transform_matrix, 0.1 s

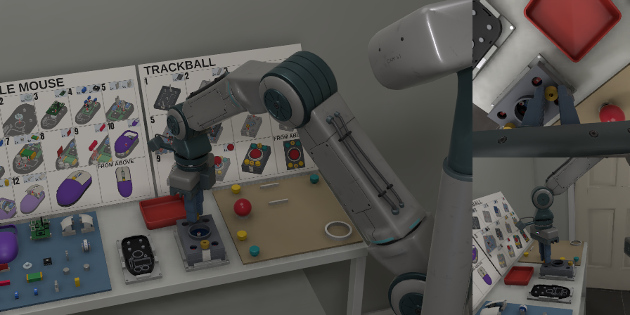R 597 114 881, 0 0 -100, 50 -86 0, 17. Camera -543 784 1857, 70 -47 -54, -57 -82 -2
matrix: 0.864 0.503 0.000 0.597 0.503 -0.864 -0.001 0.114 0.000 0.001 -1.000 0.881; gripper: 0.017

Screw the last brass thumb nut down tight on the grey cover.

matrix: 0.994 0.108 0.000 0.597 0.108 -0.994 -0.001 0.114 0.000 0.001 -1.000 0.879; gripper: 0.000
